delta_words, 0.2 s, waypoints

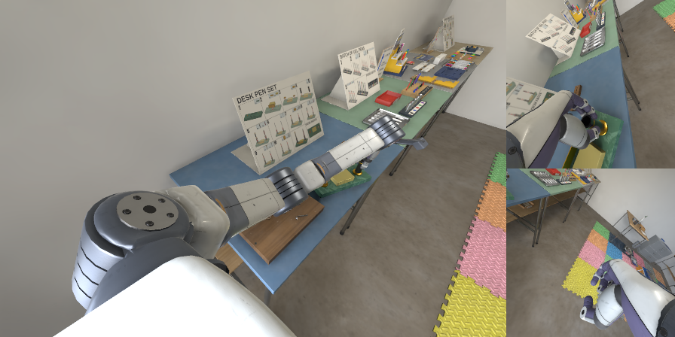R 515 340 -51, -1 100 0, 77 0 64, 11, tips 18 28 107, 18 66 108, 6 43 74, -10 40 66, -21 39 59. L 398 501 557, 0 100 0, -32 0 -95, 13, tips 17 -34 123, 23 -61 125, 6 -63 126, -10 -40 61, -21 -40 55. Head 51 43. Camera 1352, 0 69 73, 100 0 0

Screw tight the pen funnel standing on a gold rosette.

R near 1 open 1t500500500i500500500m500500500r500500500l501500500 L left 1 near 1 cw 26 close 13t499484494i499509497m500512495r500500498l500500498
